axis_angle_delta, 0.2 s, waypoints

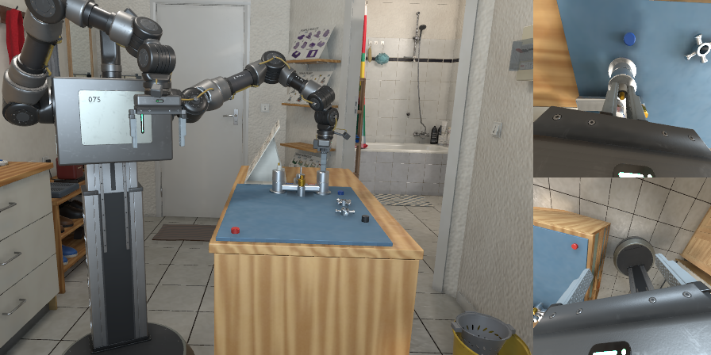R 452 61 1144, 0 0 -100, 0 -100 0, 110. L 152 781 977, 0 0 -100, 78 -62 0, 15. Base. Camera 1547 -173 1292, -87 44 -21, 44 90 3

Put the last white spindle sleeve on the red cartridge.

right position: 0.0 0.0 0.0
left position: 0.0 0.0 0.0; gripper: 2.6
base: 0.0 0.0 0.0
